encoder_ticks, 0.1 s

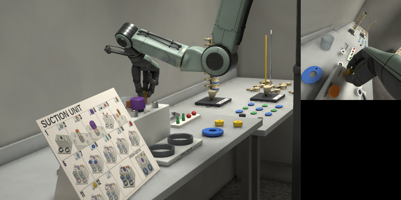R joints 6 9 101 -38 -108 84, 510 -165 183, 3 1 -100, -21 -98 -2, 17, tips 19 36 149, 31 74 149, 8 72 150, -13 52 68. Torso joints 819. Base. Camera -186 1564 568, 35 -91 -22, -93 -35 -4
2114,2147,3193,1614,815,3006,17,19,36,149,31,74,149,8,72,150,-13,52,68,819,0,0,2048

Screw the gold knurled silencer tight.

2120,2137,3207,1618,838,2960,18,18,36,149,31,75,149,8,73,150,-13,52,68,819,0,0,2048
